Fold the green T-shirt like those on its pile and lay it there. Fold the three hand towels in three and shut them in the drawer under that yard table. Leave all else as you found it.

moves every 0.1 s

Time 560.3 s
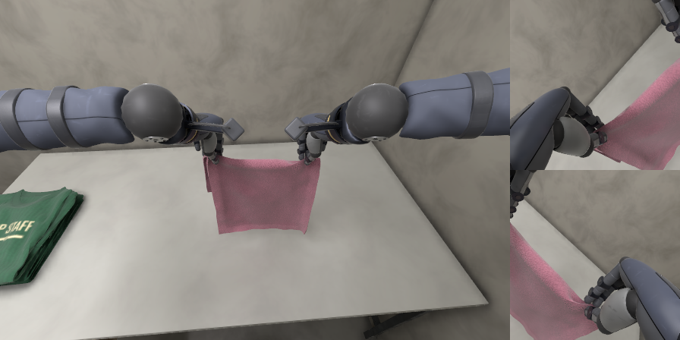C545 R528583346496599513475487596001t513531623i521546624m503548626r488547622l472549610e610518289 L478583345502599514477514404001t517465625i520448626m503449625r487453622l472451610e392536296 E500545

hold
hold
hold
hold
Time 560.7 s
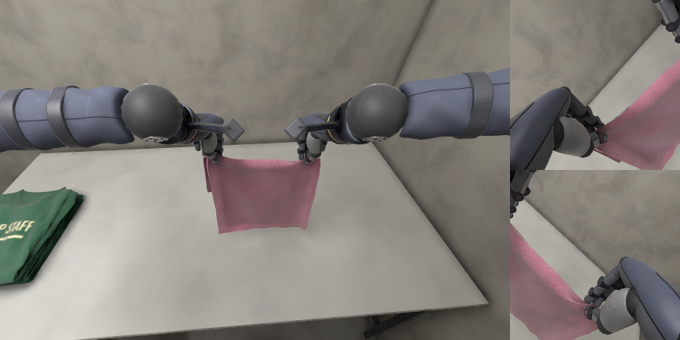C545 R528583346496599513475487596001t513531623i521546624m503548626r488547622l472549610e610518289 L478583345502599514477514404001t517465625i520448626m503449625r487453622l472451610e392536296 E500545

hold
hold
hold
B500500501
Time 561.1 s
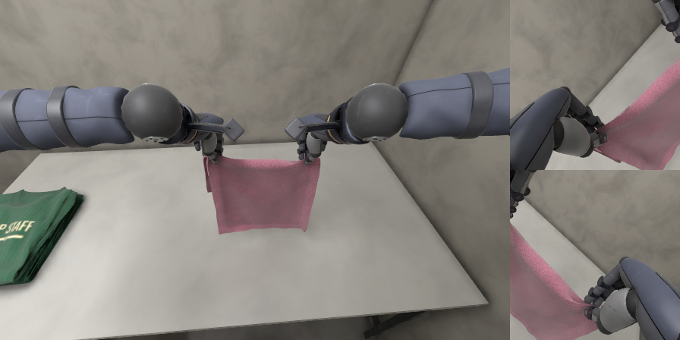C545 R528583346496599513475487596001t513531623i521546624m503548626r488547622l472549610e610518289 L478583345502599514477514404001t517465625i520448626m503449625r487453622l472451610e392536296 E500545

B500500506
B501500513
B502500520
B502500526
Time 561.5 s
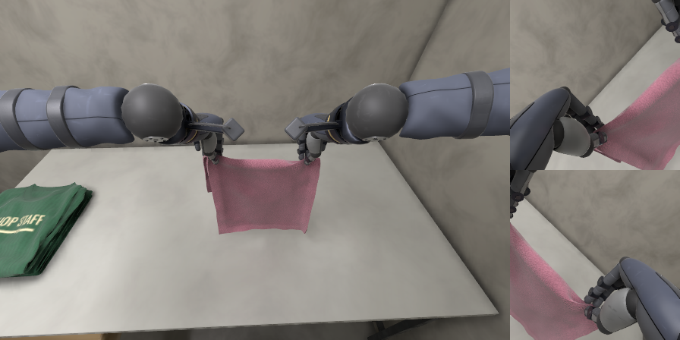C545 R528583346496599513475487596001t513531623i521546624m503548626r488547622l472549610e611518288 L478583346502599514477514404001t517465625i520448626m503449625r487453622l472451610e393536297 E500545

R498500501 B502500532
L499500500 B503500538
L499500499 B504500543
B504500549
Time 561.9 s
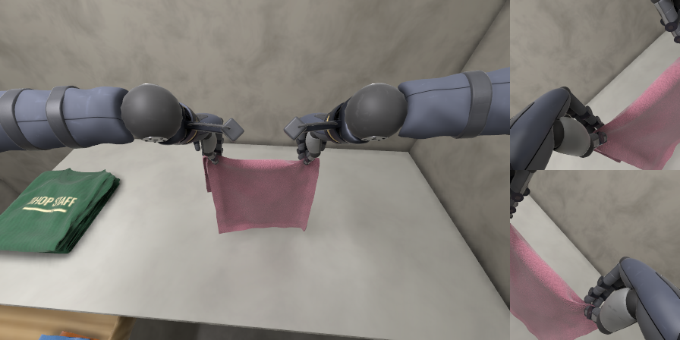C545 R528583346496599513475487596001t513531623i521546624m504548626r488547622l472549610e611518287 L478583345502599514477514404001t517465625i520448626m503449625r487453622l472451610e393536298 E500545

L499500500 B504500554
B505500559
R499500499 B506500563
L499500500 B506500567
